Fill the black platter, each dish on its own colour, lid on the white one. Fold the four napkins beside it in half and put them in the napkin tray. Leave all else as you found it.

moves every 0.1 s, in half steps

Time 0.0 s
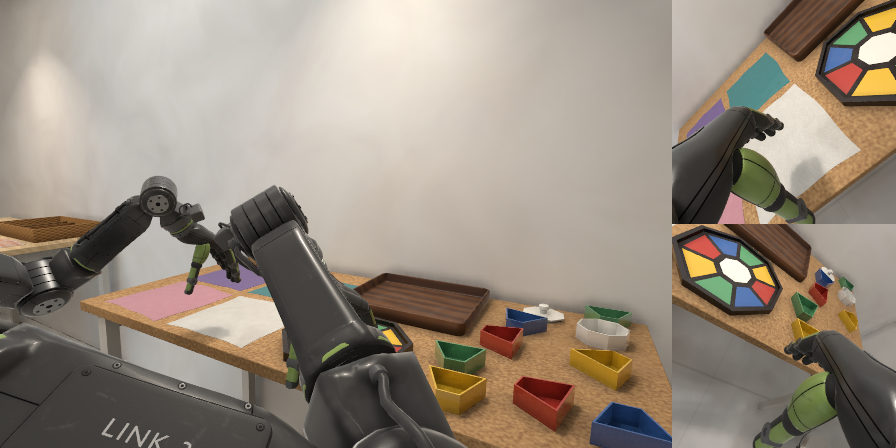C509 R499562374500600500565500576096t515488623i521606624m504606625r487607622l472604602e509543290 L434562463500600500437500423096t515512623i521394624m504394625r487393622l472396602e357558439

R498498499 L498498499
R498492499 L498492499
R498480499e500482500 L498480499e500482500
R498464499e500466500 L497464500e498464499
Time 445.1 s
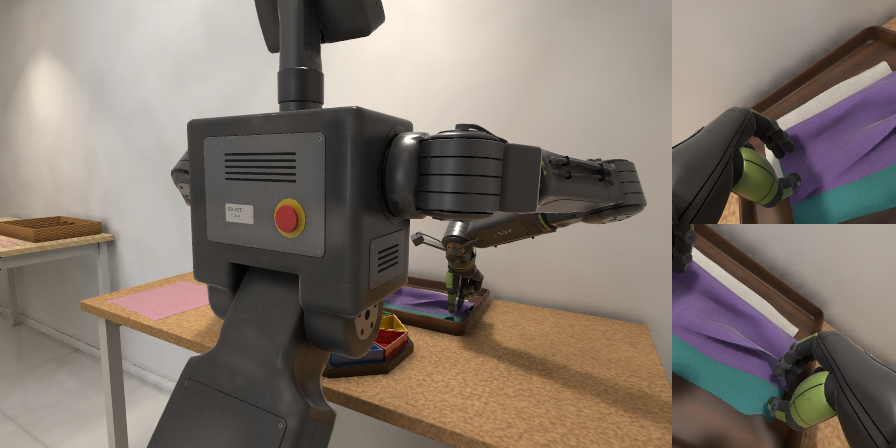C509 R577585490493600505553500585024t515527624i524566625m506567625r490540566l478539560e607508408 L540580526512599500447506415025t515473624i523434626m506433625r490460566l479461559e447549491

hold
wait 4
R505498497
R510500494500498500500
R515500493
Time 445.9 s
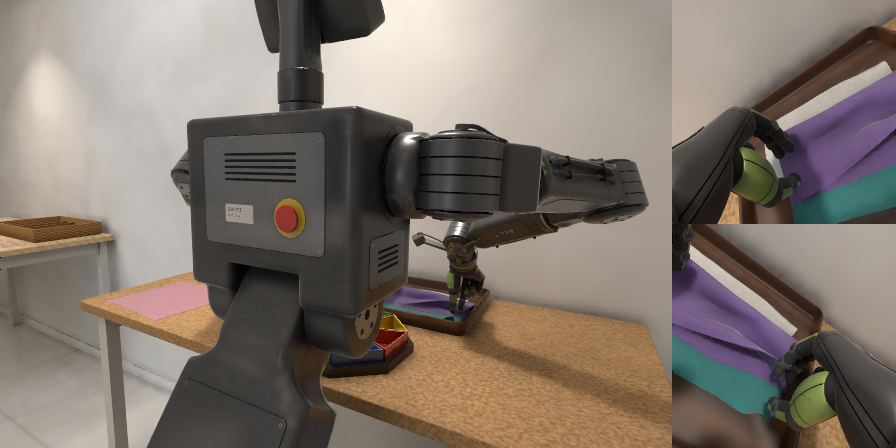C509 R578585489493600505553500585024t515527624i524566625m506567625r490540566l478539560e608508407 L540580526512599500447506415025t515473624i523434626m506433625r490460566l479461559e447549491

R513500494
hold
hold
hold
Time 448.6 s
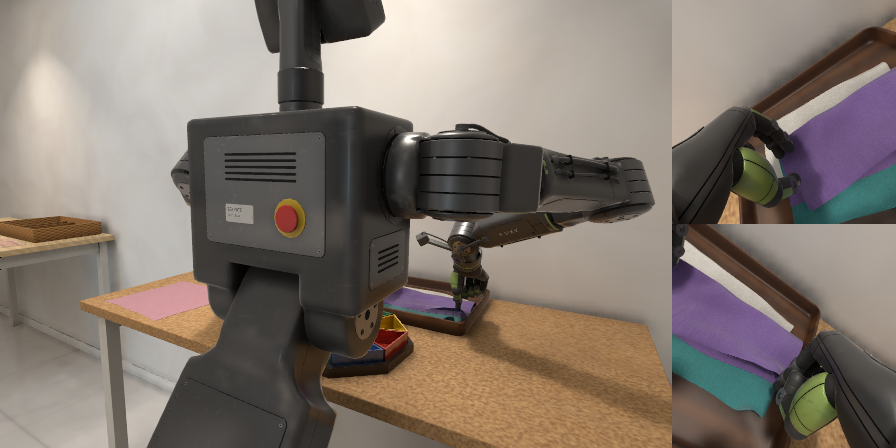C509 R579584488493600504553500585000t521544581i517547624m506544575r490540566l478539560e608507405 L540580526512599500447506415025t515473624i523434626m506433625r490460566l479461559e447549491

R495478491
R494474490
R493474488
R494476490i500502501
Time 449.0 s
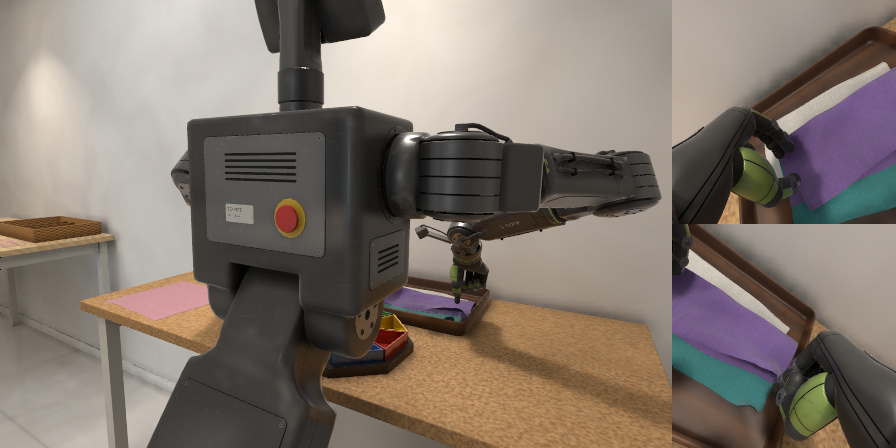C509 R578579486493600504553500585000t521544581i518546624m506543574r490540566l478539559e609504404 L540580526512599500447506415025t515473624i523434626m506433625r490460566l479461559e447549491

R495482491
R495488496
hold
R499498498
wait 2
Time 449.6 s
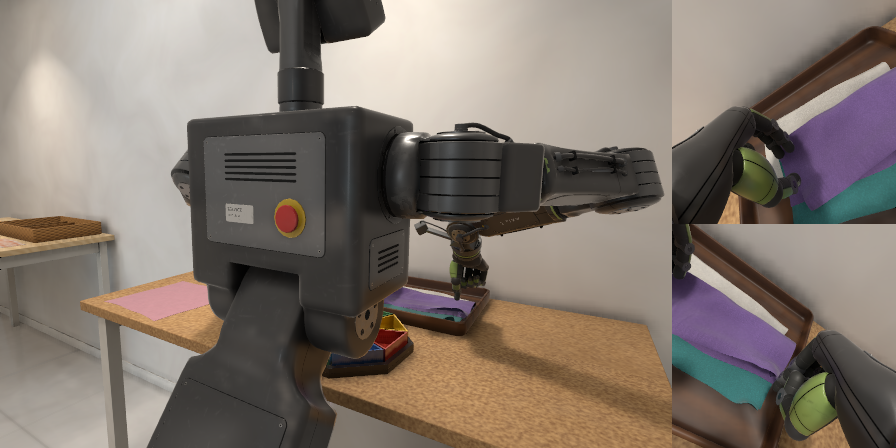C509 R578577486492600504553500585000t521544581i518548625m506543574r490540566l478539559e610503403 L540580526512599500447506415025t515473624i523434626m506433625r490460566l479461559e447549491

R498490497502500499500 L496486493
R496482493503500498500 L492474491
R496476490502500496500 L487464487
R495472489502500496500 L484458482503500501500
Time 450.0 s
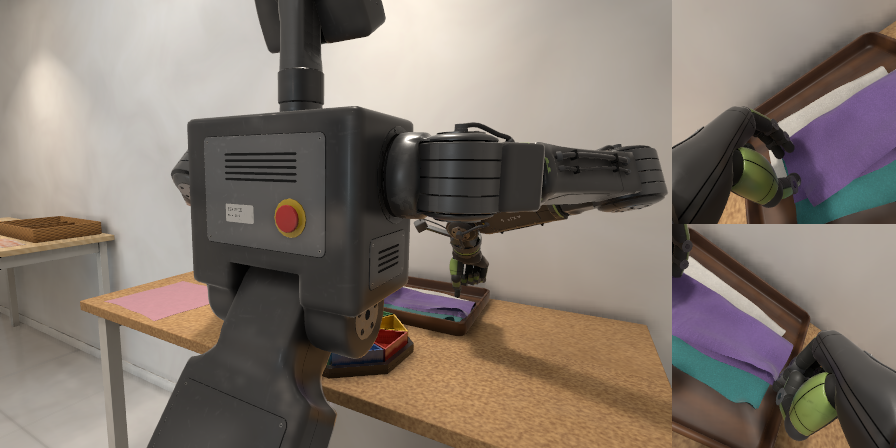C509 R578575485494600506553498585000t521544581i518548625m506543574r490540566l478539559e610502402 L539576525512599500447507415025t515473624i523434626m506433625r490460566l479461559e446548492

R493468485504500495500 L480456475
R491468482504500495500 L475460466501500502500e485488509
R492470479504500495500 L469468461502500503500
R490472476504500495500e504484488 L465474456504500502500
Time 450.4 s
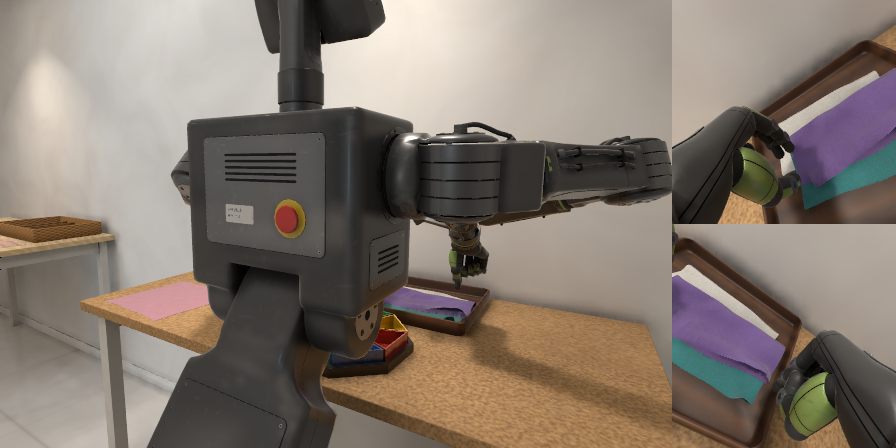C509 R576568481497600509553494585000t521544581i518548625m506543574r490540566l478539559e611499399 L534567518511599502447508416025t515473624i523434626m506433625r490460566l479461559e442546493

R489474474e504482488 L465478456
R488478472502500496500 L465480456503500501500
R490480476502500496500 L468482459
R491482477502500496500 L471486464503500501500
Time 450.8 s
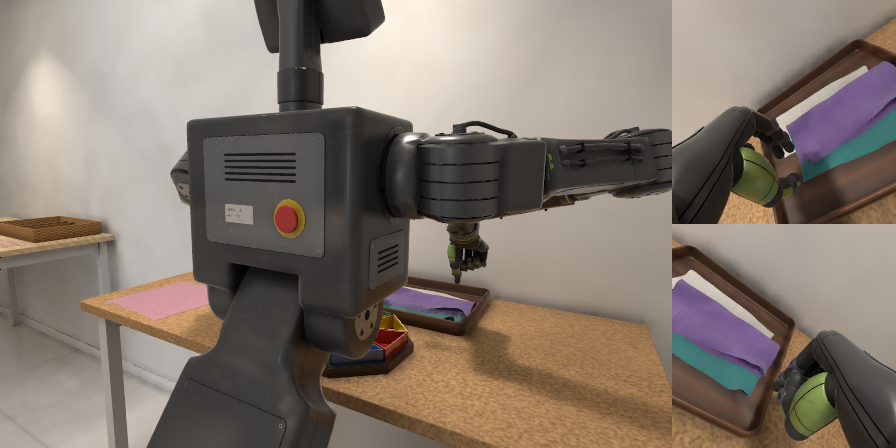C509 R574564476500599511552491585000t521544581i518548625m506543574r490540566l478539559e612497397 L526563509511599505447510416025t515473624i523434626m506433625r490460566l479461559e437547492

R491486482 L479488473
R494490487 L485490479501500502500
R496494493 L491494489
hold
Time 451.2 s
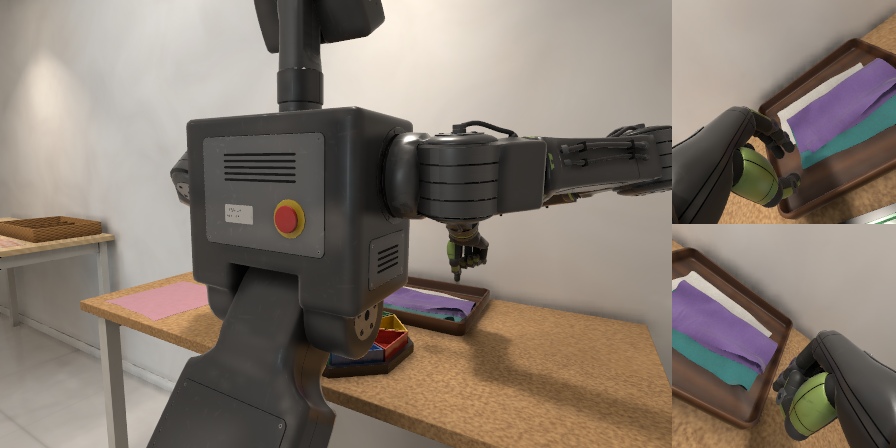C509 R573562474501599512552490585000t521544581i518548625m506543574r490540566l478539559e613496395 L523562505510599506447511416025t515473624i523434626m506433625r490460566l479461559e435547492

L499498498
hold
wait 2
L501498497
hold
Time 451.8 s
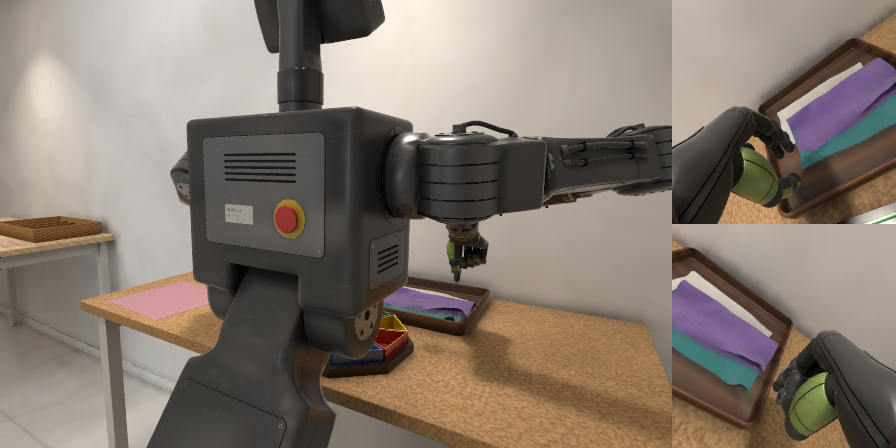C509 R573562474501599512552490585000t521544581i518548625m506543574r490540566l478539559e613496395 L523562505510599506447510416025t515473624i523434626m506433625r490460566l479461559e436547492

hold
hold
R498504508503500501500 L506504506502500496500t500509500i500491499m500491500
R497512518506500501500 L512510516503500493500
R495520526508500505500 L519516523503500489500i500493500
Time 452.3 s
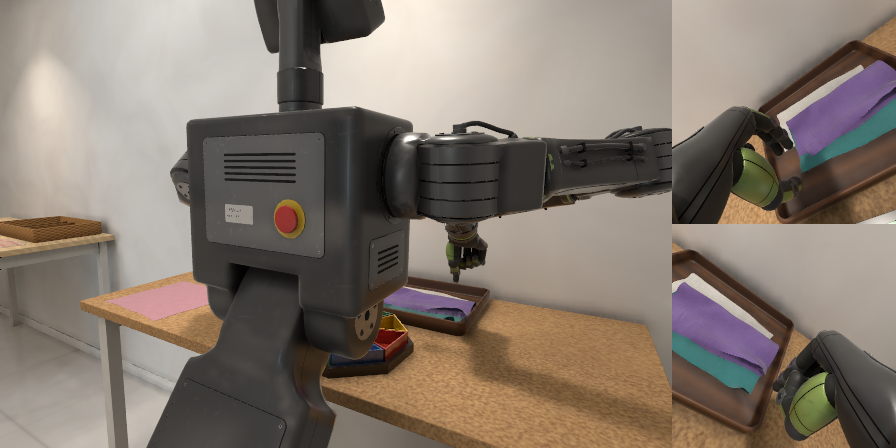C509 R573563476500599513552488584000t521544581i518548625m506543574r490540566l478539559e612497397 L525563506512599507447512416038t515480624i523427625m506427625r490460566l479461559e435548492

R495524534509498506500 L522518529503500486500
R494526539509498506500 L526522531505502485500m500499500
R495530541510498505500 L528524534507502484500
R496532543510500505500 L531526535507502484500
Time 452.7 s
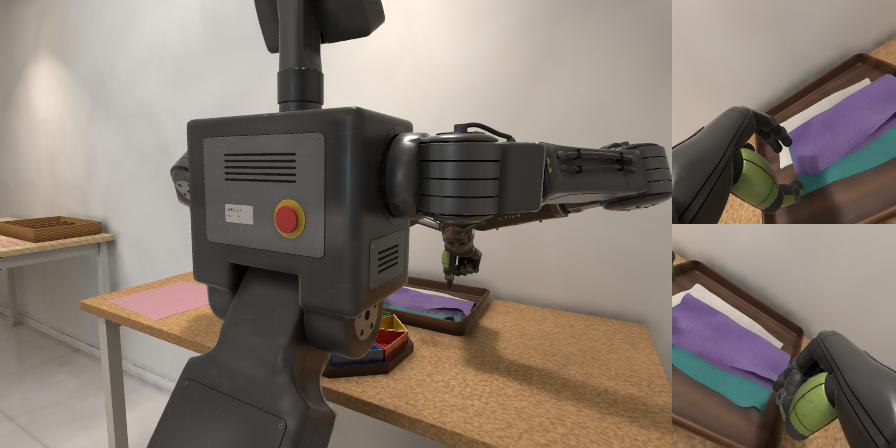C509 R572568483496598518552486584000t521544581i518548625m506543574r490540566l478539559e611503400 L530567513521597509448519417043t515482624i523425625m506424625r490460566l479461559e434551489

R496532540510500505500 L530526533507502484500e500510493
R499536536509498506500 L526532531505502485500
R500542531508498505500 L521538527503500489500
R504540521 L518540517501500494500
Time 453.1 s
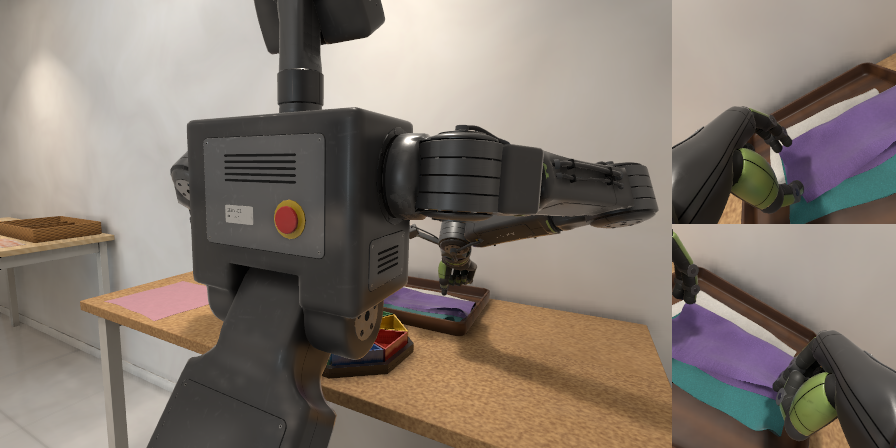C509 R572578493492596525552483584000t521544581i518548625m506543574r490540566l478539559e609510404 L537575521532594513449528418043t515482624i523425625m506424625r490460566l479461559e434553487

R505538511 L512538512
R504530507 L506530506502500499500
R502522503 L502522503
R501510502
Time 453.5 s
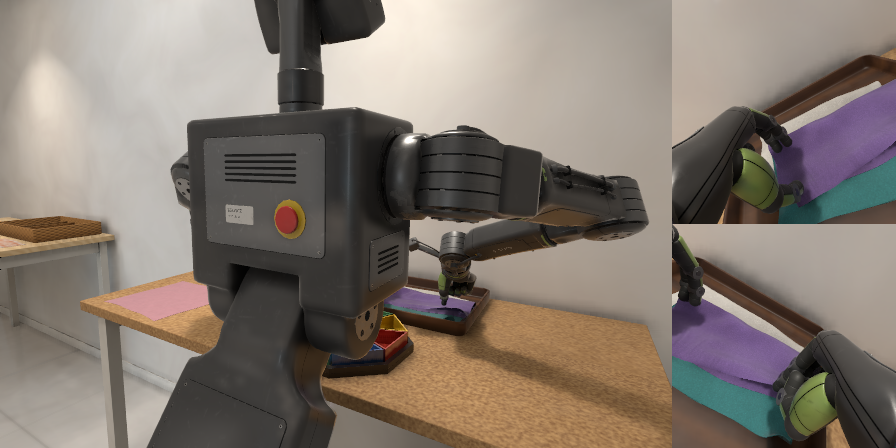C509 R573585495492596526552482584000t521544581i518548625m506543574r490540566l478539559e607514406 L539582523533594513450529419043t515482624i523425625m506424625r490460566l479461559e436556485

L500502500
hold
hold
R500504500 L499502498
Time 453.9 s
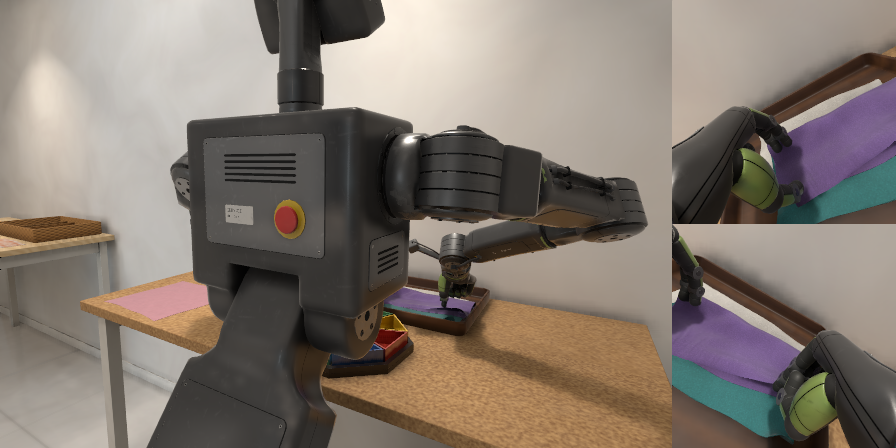C509 R573585495492596526552482584000t521544581i518548625m506543574r490540566l478539559e607515406 L539583523533594513450529419043t515482624i523425625m506424625r490460566l479461559e436556485

R501510502 L499508498
R502514503 L499512498
R502512503 L500510500
R502508499
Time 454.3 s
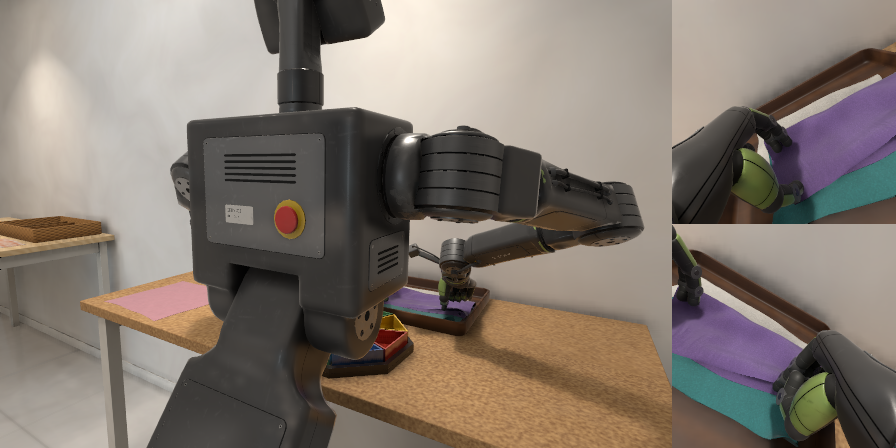C509 R573589496492596526552482584000t521544581i518548625m506543574r490540566l478539559e606516406 L539585523533594513450529419043t515482624i523425625m506424625r490460566l479461559e436557484

L501500497
R499498498
hold
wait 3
R499500498
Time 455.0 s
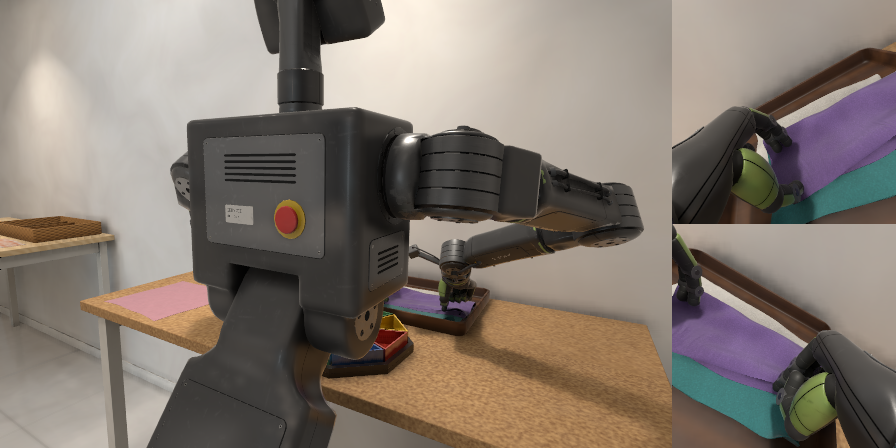C509 R574589496492596526552482584000t521544581i518548625m506543574r490540566l478539559e606517406 L540585523533594513450529419043t515482624i523425625m506424625r490460566l479461559e436557484

R499502498
R499504498
hold
R499502498
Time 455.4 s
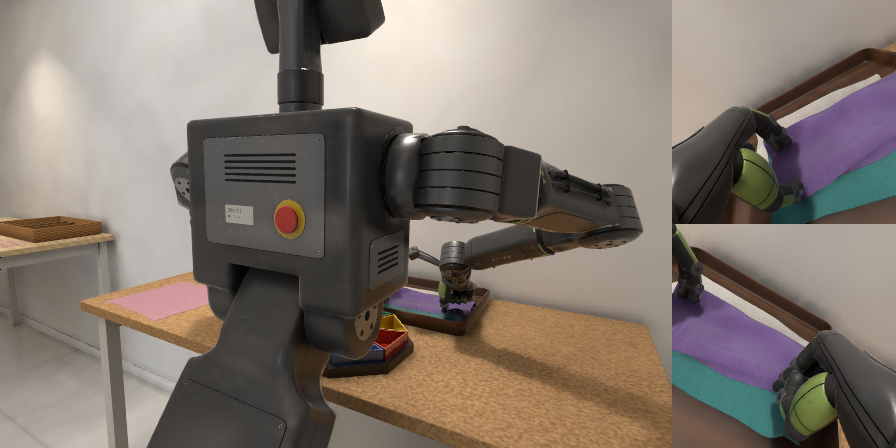C509 R574590496492596526552482584000t521544581i518548625m506543574r490540566l478539559e606517406 L540585523533594513450529419043t515482624i523425625m506424625r490460566l479461559e436557484

R499502498
R499502498
R499502498
hold
hold
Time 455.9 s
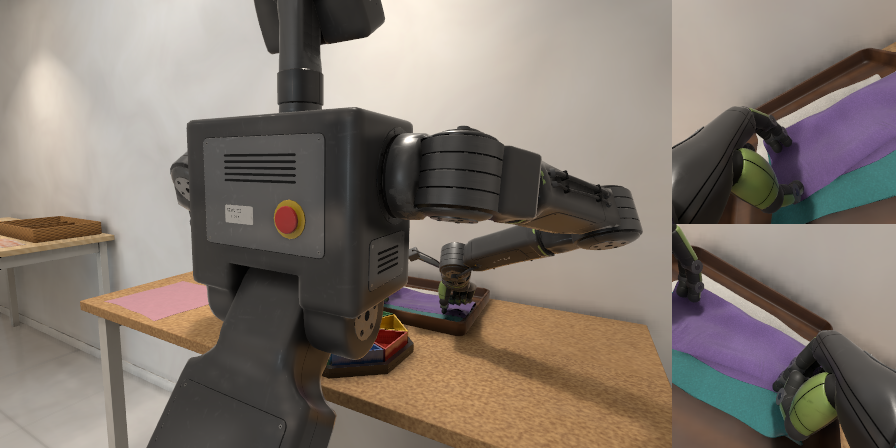C509 R573590496492596526552482584000t521544581i517548624m506543574r490540566l478539559e606518407 L540585523533594513450529419043t515482624i523425625m506424625r490460566l479461559e436557484

Ri499500500
R499502498
L499500498
Ri500501500
L499500498
hold
L499500498
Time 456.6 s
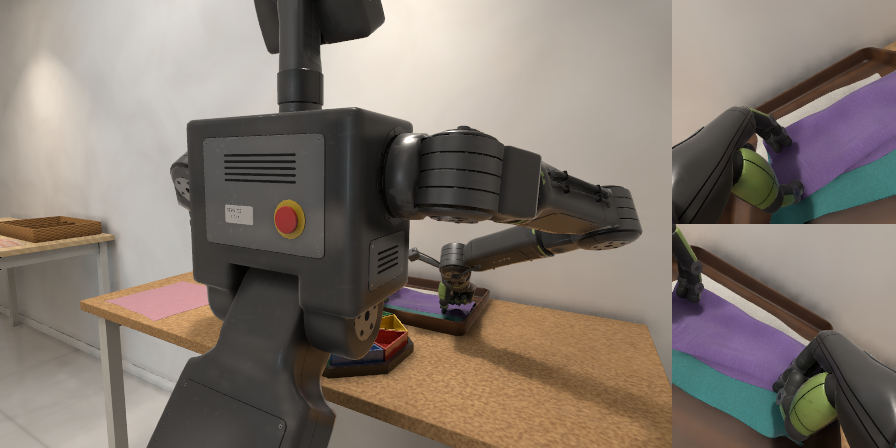C509 R574591496492596526552482584000t521544581i518546624m506543574r490540566l478539559e606518407 L540586523533594513450529419043t515482624i523425625m506424625r490460566l479461559e436557484

L499500498
R498502497
hold
Ri499502501
hold
Ri499504501
Ri499503501 L500500500
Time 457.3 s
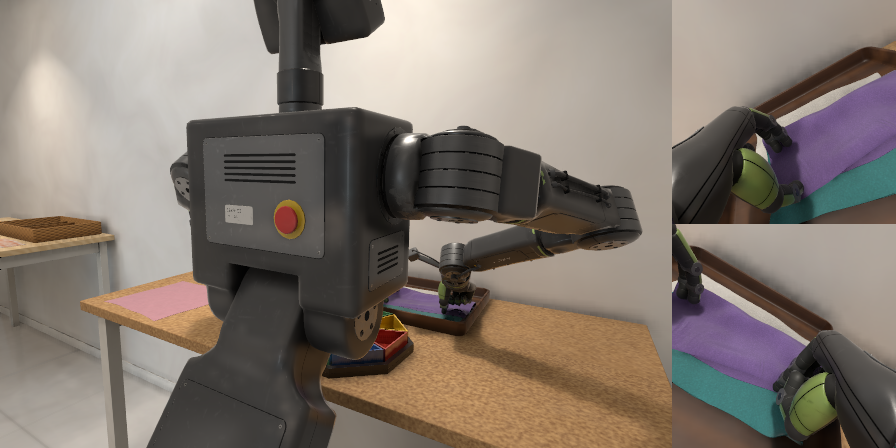C509 R573590496492596526552482584000t521544581i517547624m506543574r490540566l478539559e606518407 L540586523533594513450529419043t515482624i523425625m506424625r490460566l479461559e436557484

Ri499503501 L500502500
L499504498
L499506498t500500501
hold
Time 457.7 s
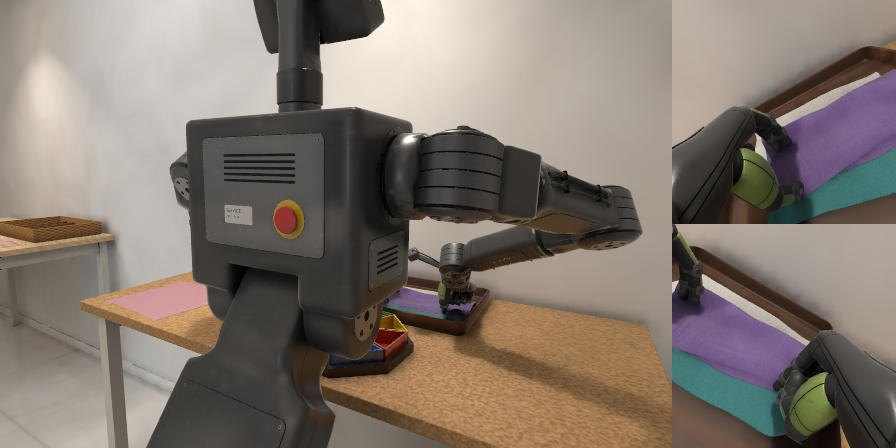C509 R573590496492596526552482584000t521544581i517549625m506543574r490540566l478539559e606518407 L540587523533593513450529419042t515481624i523425625m506424625r490460566l479461559e436557484

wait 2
L499502498
hold
Ri499501500 L498502501t500502500
hold
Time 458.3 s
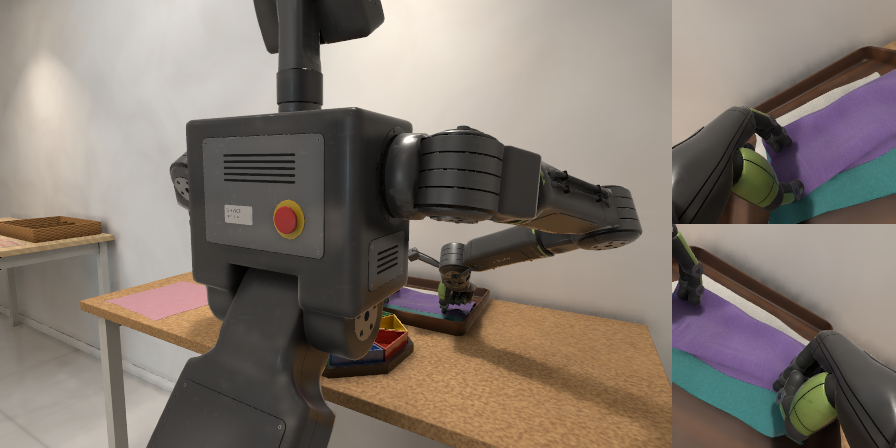C509 R573590496492596526552482584000t521544581i517548625m506543574r490540566l478539559e606518407 L540586523533594513450529419042t515482625i523425625m506424625r490460566l479461559e436557484

R501502497 L499500498
L499500498
Ri499500500 Lt500502500
Ri500499500
hold
Ri499500500
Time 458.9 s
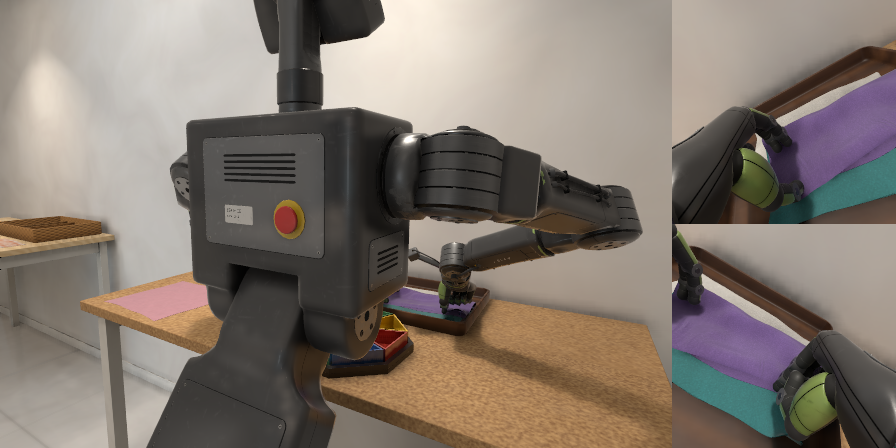C509 R573590496492596526552482584000t521544581i517548625m506543574r490540566l478539559e606518406 L540586523533594513450529419043t515482624i523425625m506424625r490460566l479461559e436557484

L497500499
L496500500
L494500501
L493500504t499502500
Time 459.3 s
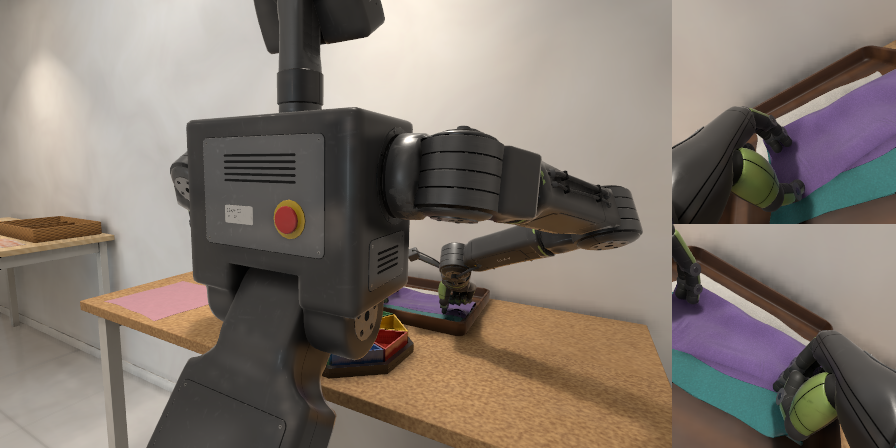C509 R573590496492596526552482584000t521544581i517548625m506543574r490540566l478539559e606518406 L539586524533594513450529419043t516482624i523425625m506424625r490460566l479461559e435557484

L493500504
L493500504t498502500
L494500501
L494500501t497501500
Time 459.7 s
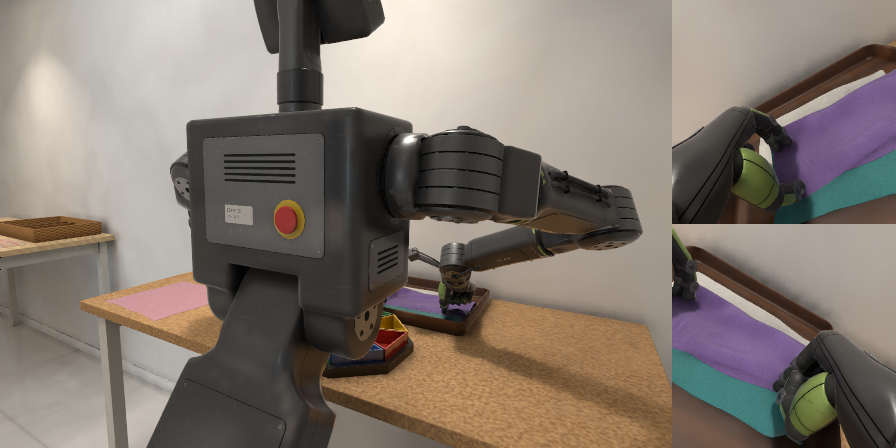C509 R573590496492596526552482584000t521544581i517548625m506543574r490540566l478539559e606518406 L538586524533594513450529419043t516482624i523425625m506424625r490460566l479461559e434557484

L495500503
Ri499501500
Lt497501500
L497500499
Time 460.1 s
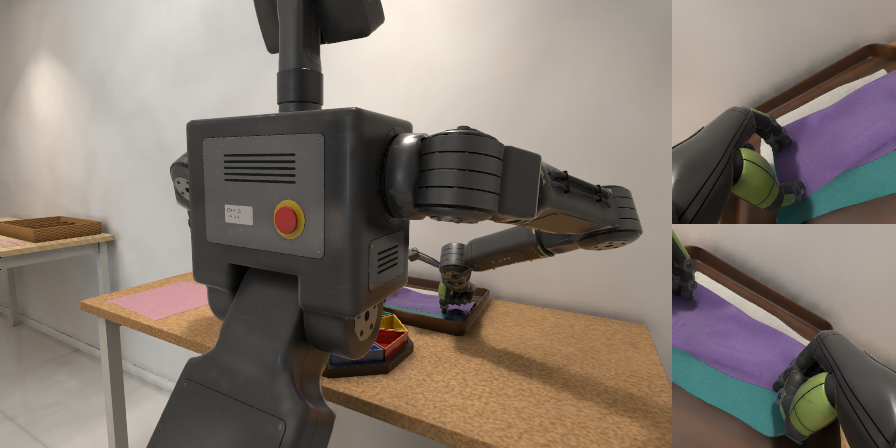C509 R573590496492596526552482584000t521544581i517547624m506543574r490540566l478539559e606518406 L538586525533594513450529419043t516482624i523425625m506424625r490460566l479461559e434556484

Ri499503501 Lt496501500
R499502498
hold
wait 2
L497500502
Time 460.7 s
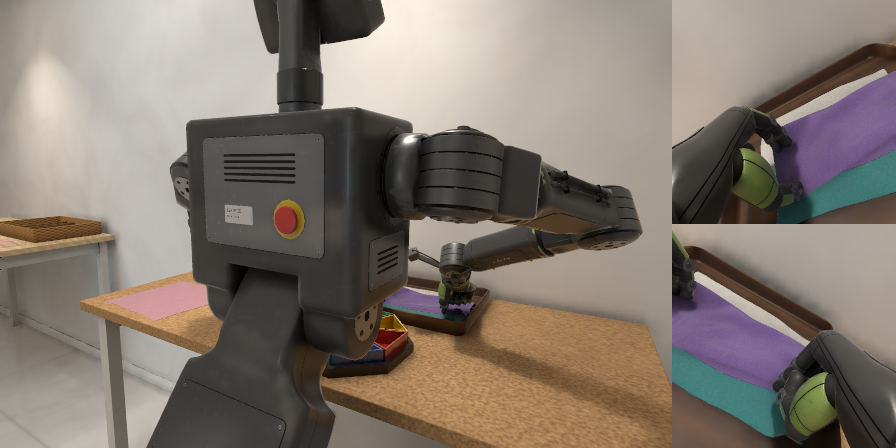C509 R573590496492596526552482584000t521544581i517548625m506543574r490540566l478539559e606518407 L537586525533594513450529419042t514482624i523425625m506424625r490460566l479461559e434556484

L496500505t498502501
L494500506
L494500506t499502500
Ri499501500 L494500506
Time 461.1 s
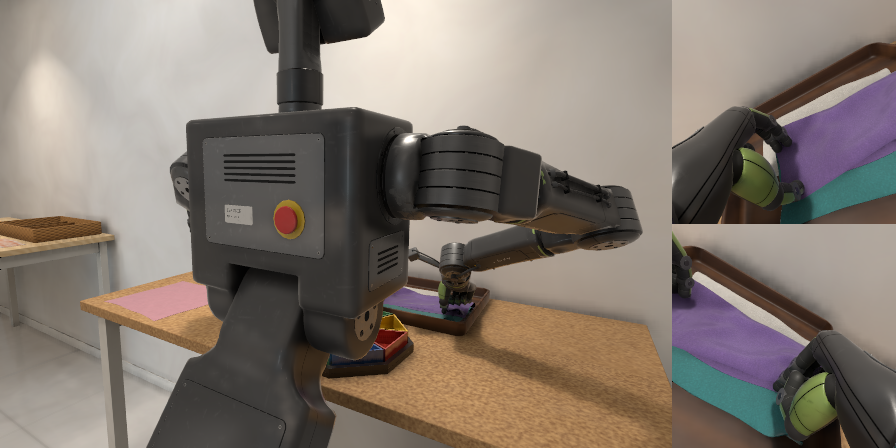C509 R573590496492596526552482584000t521544581i517548625m506543574r490540566l478539559e606518407 L537586526533594513450529419043t515482625i523425625m506424625r490460566l479461559e433556484

L494500506
L494500506
L493500504
Ri499500500 L493498504
